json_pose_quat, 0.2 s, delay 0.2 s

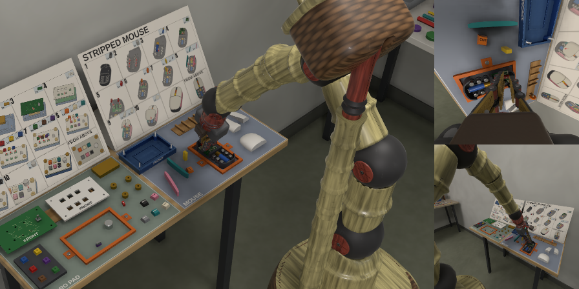R 601 20 42, 42 -20 -89, 91 15 40, 12. Base. Camera -556 874 1327, 59 -46 -67, -57 -82 6
{"arm": {"position": [0.601, 0.020, 0.042], "rotation": [0.229, 0.649, 0.722, 0.069], "gripper": 0.012}, "base": [0.000, 0.000, 0.000]}

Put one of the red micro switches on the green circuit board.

{"arm": {"position": [0.598, 0.021, 0.037], "rotation": [0.247, 0.644, 0.719, 0.087], "gripper": 0.009}}
